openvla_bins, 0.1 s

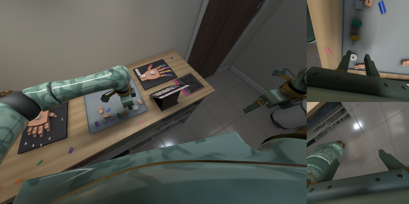R 476 26 463, 0 49 87, 98 -18 10, 110. L -130 13 556, -1 49 87, -34 -82 46, 37. Base. Camera 548, 0 -49 -87

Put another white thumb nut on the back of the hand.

128 128 128 128 128 128 255 133 129 131 127 126 124 85 128 128 128
